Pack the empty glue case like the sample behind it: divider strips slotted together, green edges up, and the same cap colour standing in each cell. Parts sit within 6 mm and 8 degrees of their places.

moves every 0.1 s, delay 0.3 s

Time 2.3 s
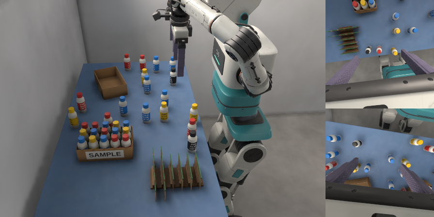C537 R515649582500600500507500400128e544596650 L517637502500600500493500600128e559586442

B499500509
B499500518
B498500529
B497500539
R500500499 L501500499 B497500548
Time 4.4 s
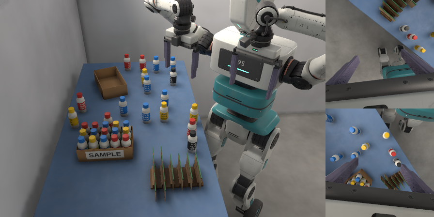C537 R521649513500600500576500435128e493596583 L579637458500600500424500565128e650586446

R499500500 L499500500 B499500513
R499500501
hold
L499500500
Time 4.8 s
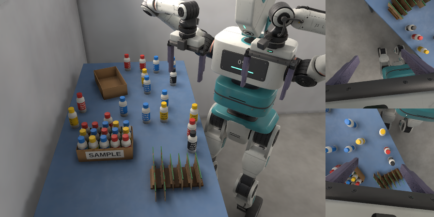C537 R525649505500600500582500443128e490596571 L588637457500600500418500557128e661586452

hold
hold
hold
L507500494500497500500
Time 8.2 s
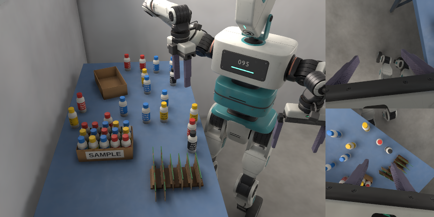C537 R521649492507600496545493411057e492594565 L618680431500600500401500517128e692617444

R494500482498519498500
R495500482499518498500
R495500481499518497500e505496492
R494500481499519497500e505496493
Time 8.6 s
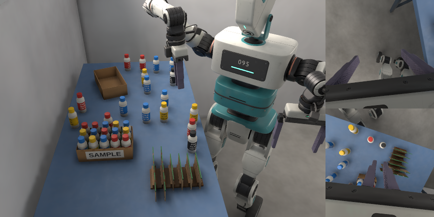C537 R518649484511599492517491402020e493593562 L618680431500600500401500517128e692617444

R494499482498519497500e505497493
R494500482498518497500
R494499481499518497500
R493500481499519497500
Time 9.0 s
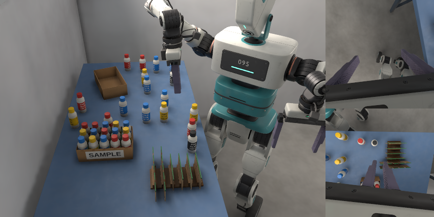C537 R516649476512599488488490401020e495592558 L618680431500600500401500517128e692617444

R494501481499519497500
R494502482499519497500
R494504482499518498500
R493505482499518498500
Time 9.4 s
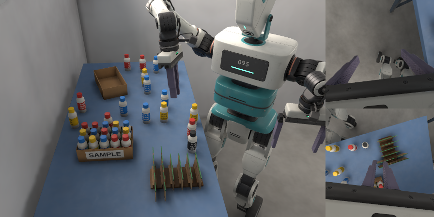C537 R513649467513598483460489409020e497592554 L618680431500600500401500517128e692617444

R493506481498519497500e506498491
R493508481498519497500e505499491
R494510482499518497500e499506490
R493513482499518497500e497509489
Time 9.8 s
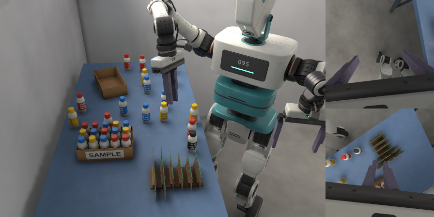C537 R510651459511597479436491424020e498592549 L618680431500600500401500517128e692617444

R493516481499519497500e500506489
R493519482499519498500e501505489
R494525482498519498500e496511489
R493531482498518497500e495514488
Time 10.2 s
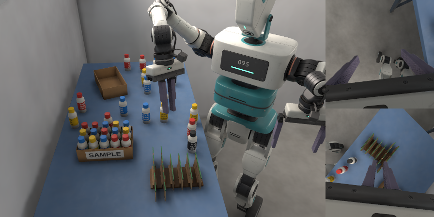C537 R507656451509596474416494446020e499594544 L618680431500600500401500517128e692617444

R493540482499517497500e493519486
R494547484499517498500e492522485
R496551487499514498500
R496552490499510498500e491525489
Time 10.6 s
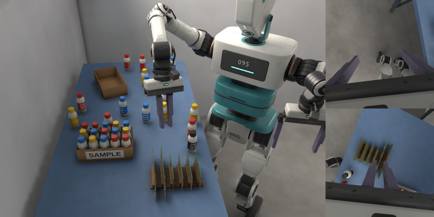C537 R504668443506596471404497472020e498598538 L618680431500600500401500517128e692617444

R497552494499506499500e491525490 L500500500
R498549497499504500500e494521491
R499537498
R500525499
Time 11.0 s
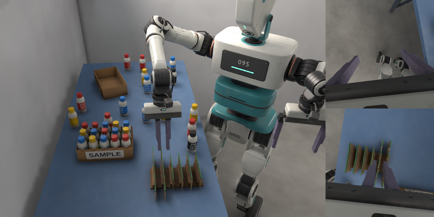C537 R502691438503595470400500490020e495608532 L618680431500600500401500517128e692617444

R500513500e496510499
Re497505501
hold
hold
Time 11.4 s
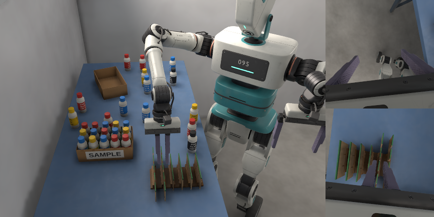C537 R502706437502595469400500493020e493616528 L618680431500600500401500517128e692617444

R501506501
R500513502
R500518502
R500518501
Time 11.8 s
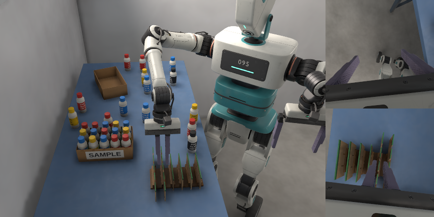C537 R502706437502595469400500493020e492617529 L618680431500600500401500517128e692617444

R500517500e496515498
R500514500e495515499
R500508500
R500502500500500499500
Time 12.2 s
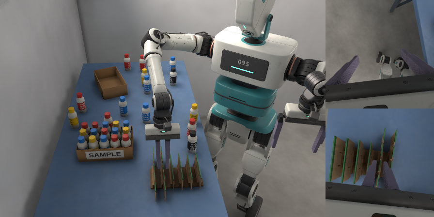C537 R502714438502595469400500493020e492620528 L618680431500600500401500517128e692617444

hold
R500500500500500500480
hold
hold
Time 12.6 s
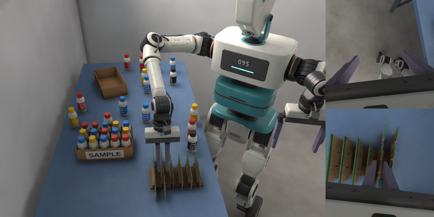C537 R502717438503595469400501493020e490624528 L618680431500600500401500517128e692617444

hold
hold
hold
hold
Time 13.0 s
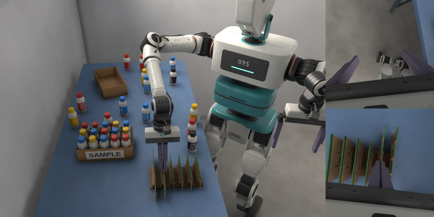C537 R502717438502595469400500493002e490624528 L618680431500600500401500517128e692617444

hold
R500491500
R500480500
R499467501
R498458504
R496453510
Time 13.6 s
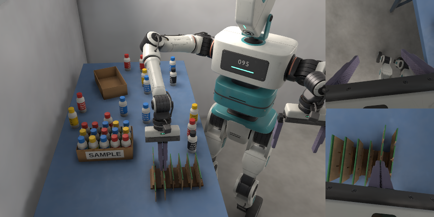C537 R502714438502595469400500493002e490624528 L618680431500600500401500517128e692617444

R493454518500499500500
R489462528500498500500
R484473538e488486540
R481486544501498499500e486493545
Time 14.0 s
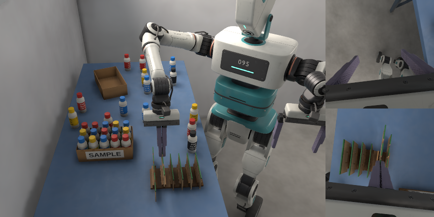C537 R501695441502595469400500493002e490616533 L618680431500600500401500517128e692617444

R480496548501497499500e485501548
R480500549500497500500
R480501549500497500500
R480501549501497499500
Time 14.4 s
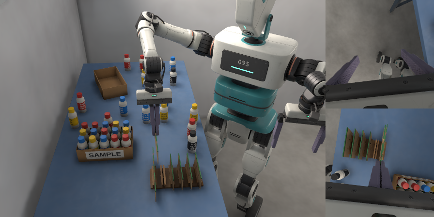C537 R493685458503595468401500489002e484610551 L618680431500600500401500517128e692617444

R480501549501497500500e492524549
R479501549501497500500
R479501550501498500500
R480500549501498500500
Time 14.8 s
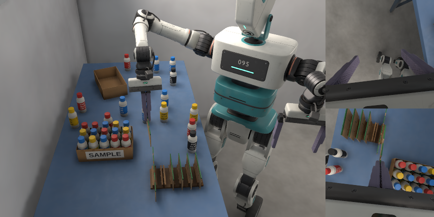C537 R485685479505594468401500485002e479615573 L618680431500600500401500517128e692617444

R479501549501497500500
R479501549501497500500
R479501550501497500500
R479500549501497500500
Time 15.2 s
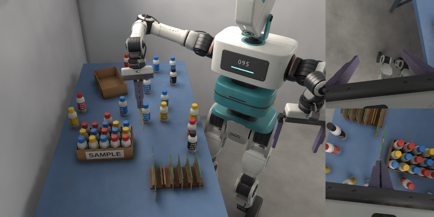C537 R476685501506594467402500481002e479627595 L618680431500600500401500517128e692617444

R479500549501498500500
R479501549501498500500
R479501550501497500500e514528517
R479501550501497500500
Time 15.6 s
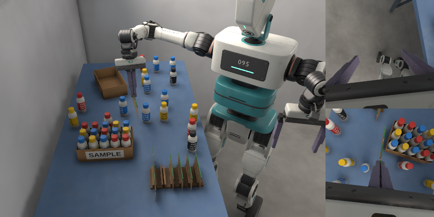C537 R467684522508594467403500476002e484641611 L618680431500600500401500517128e692617444

R479501549501498500500
R479502550501498500500
R479502550501497500500e512502513
R479502550501497500500e511492514
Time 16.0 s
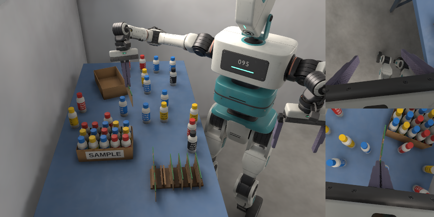C537 R458685544509594467404500473002e491654620 L618680431500600500401500517128e692617444

R479502550501497500500e509489512
R479502550501498500500e508490510
R479502550501498500500e506487508
R479503549501497501500e504485506
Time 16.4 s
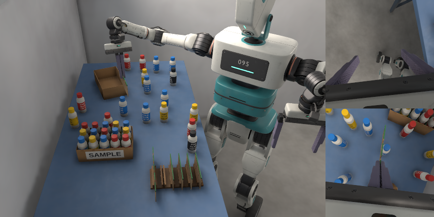C537 R449685566511594467405500468002e496656626 L618680431500600500401500517128e692617444

R478504549501497501500e501482503
R478505549501498500500e498479500
R479507548501498500500e493481496
R480510546501498501500e490484491 Le499500500
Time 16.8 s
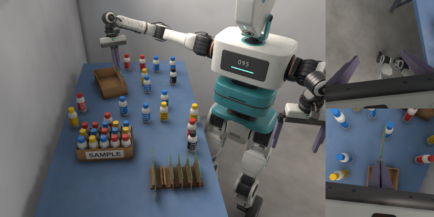C537 R441686587513594467407500464002e499651629 L618680431500600500401500517128e692617444

R481512542501498501500
R486513531501498501500
R491513518
R496509508
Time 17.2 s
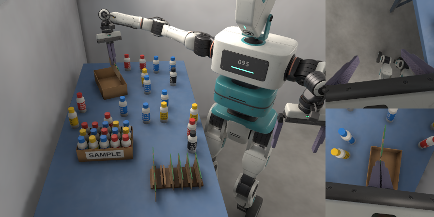C537 R432689608514593467408501462002e497643627 L618680431500600500401500517128e692617444

hold
hold
hold
R499504500
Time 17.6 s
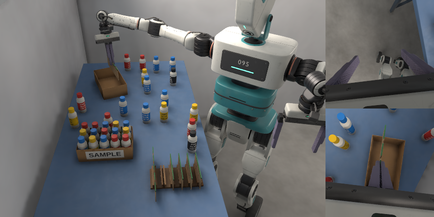C537 R429694615514594468408500460002e492642623 L618680431500600500401500517128e692617444

R498508499
R498509498500501500500
R499509499
R500509500
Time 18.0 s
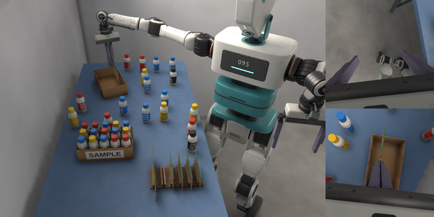C537 R429695615514594468408500460002e493642623 L618680431500600500401500517128e692617444

R500509500
R499508501
R499506501
R500505500501501500500
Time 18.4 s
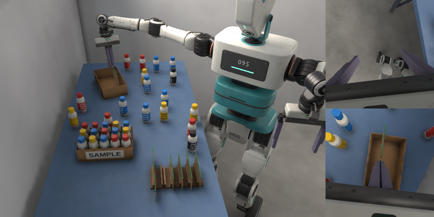C537 R428699614514594468408500461002e493643624 L618680431500600500401500517128e692617444

R500505500502501501500
R500508499503500502500
R501512499
R501516499
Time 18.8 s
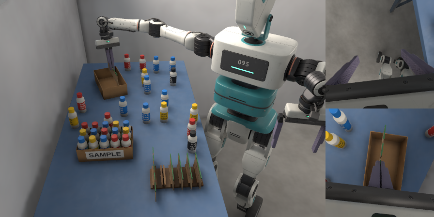C537 R428702615513594469408500462002e493643624 L618680431500600500401500517128e692617444

R500519499
R500520500
R500520500501500500500
R500516500
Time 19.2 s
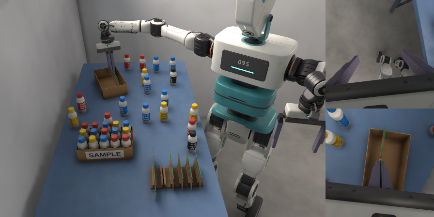C537 R429708614512595471408500461002e495643626 L618680431500600500401500517128e692617444

R500512500
R500508500
R500506500500500500510
R499503500500500500506
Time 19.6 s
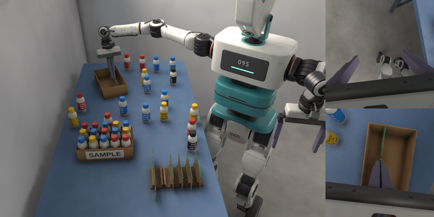C537 R429716614512595472408501461002e495644626 L618680431500600500401500517128e692617444

hold
hold
hold
hold
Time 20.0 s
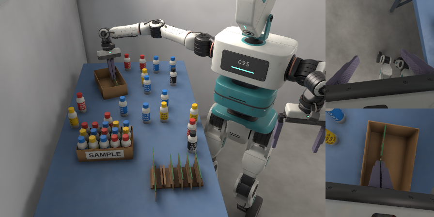C537 R429718614512595472408501461002e494644625 L618680431500600500401500517128e692617444

hold
hold
hold
R500500500500500500510
hold
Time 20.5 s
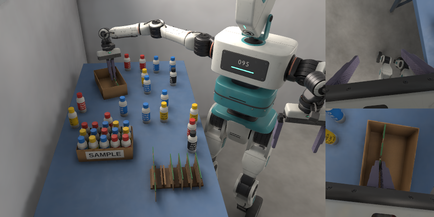C537 R428718614512595472408500461006e494644625 L618680431500600500401500517128e692617444

hold
hold
hold
hold
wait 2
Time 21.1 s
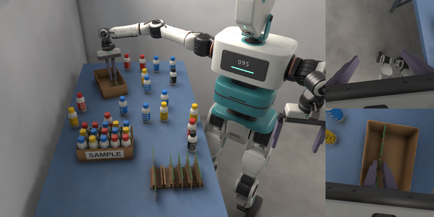C537 R428718614512595472408500461016e494644625 L618680431500600500401500517128e692617444

R500492500
R500482500500500500504
R501474499
R502470495
R506465484501501500500e508499508
R511464472e511500510
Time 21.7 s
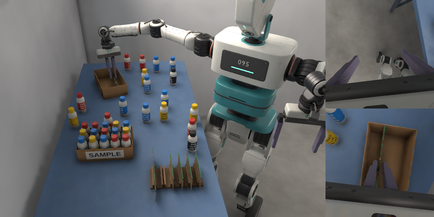C537 R428714614512595472408500461016e495644626 L618680431500600500401500517128e692617444

R514471461502502501500e511500510
R517482454502503500500
R518490450502503500500
R518496449501502500500
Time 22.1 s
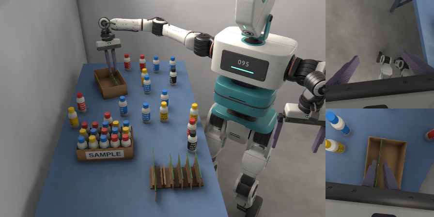C537 R431699607511596473407500462020e498643629 L618680431500600500401500517128e692617444

R519499449501502500500
R519500449502503500500
R518501448502503500500
R518501448501502500500
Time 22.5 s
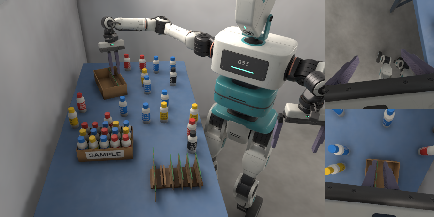C537 R439694586509597476406500466020e501642631 L618680431500600500401500517128e692617444

R519501449501502500500
R519500450502503500500
R518500449502503500500
R518500449502502500500
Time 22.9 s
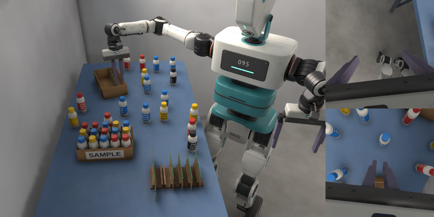C537 R447694564507598480405501470020e496642627 L618680431500600500401500517128e692617444

R519501450502502500500
R519500450502503500500
R519500449501503500500
R518500449501503501500e482499459 Le500500500
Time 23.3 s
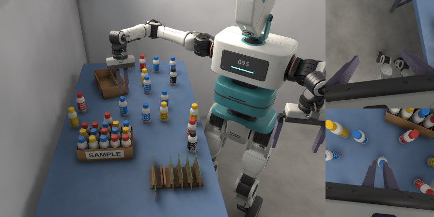C537 R455694541506598483403501474020e487642617 L618680431500600500401500517128e692617444

R518501450502502501500
R518500450502502501500
R519502450502503500500
R518502450502503501500
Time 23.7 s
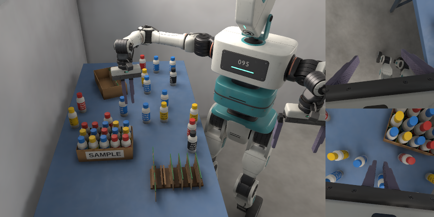C537 R463694519505599486402502478020e478643599 L618680431500600500401500517128e692617444

R518502449502502501500
R519502449502502501500
R519503450502503501500e506495448 Le500500500
R518504450501503501500
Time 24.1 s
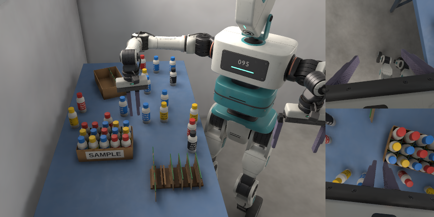C537 R471695497503600491402502482020e473643576 L618680431500600500401500517128e692617444

R518504450501503501500
R518505450502502501500
R518507450502502501500
R518509450501503501500
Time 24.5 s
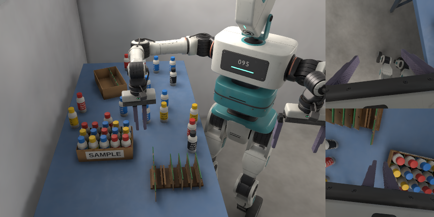C537 R480696474502600494401501486020e476642552 L618680431500600500401500517128e692617444

R517512453501503501500
R515515458501502501500
R510517470501501501500
R505517483
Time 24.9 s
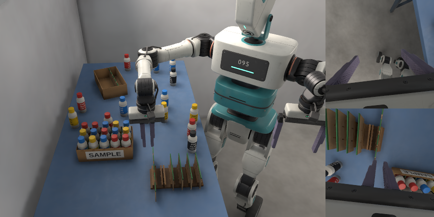C537 R488699452501600498400501491020e487641528 L618680431500600500401500517128e692617444

R501511493
hold
hold
R499500500
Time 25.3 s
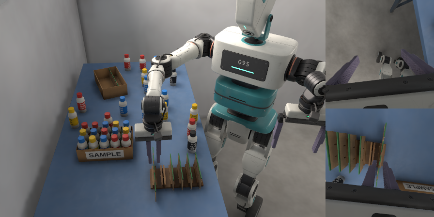C537 R493706439501600501400501493020e501643513 L618680431500600500401500517128e692617444

R499501500
R499506500
R500512500
R500517499
